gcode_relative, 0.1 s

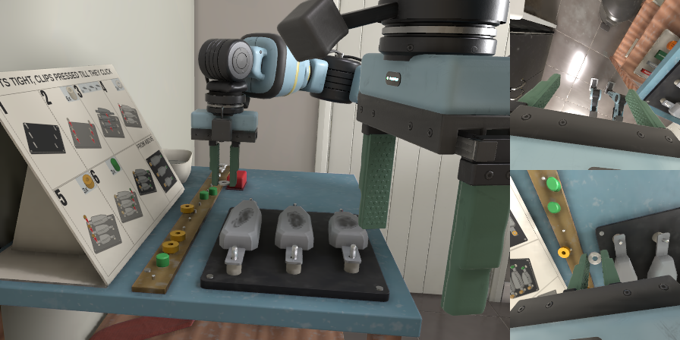R 565 -323 77, 0 -1 -100, -97 24 0, 21. L 492 207 182, 0 0 -100, 0 -100 0, 110. Base. Camera 640 464 303, -16 -95 -25, -99 15 3

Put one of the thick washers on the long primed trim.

T1 G91 G1 X0.5 Y22.7 Z0.0 A0.0 B0.0 C0.0 S0.0
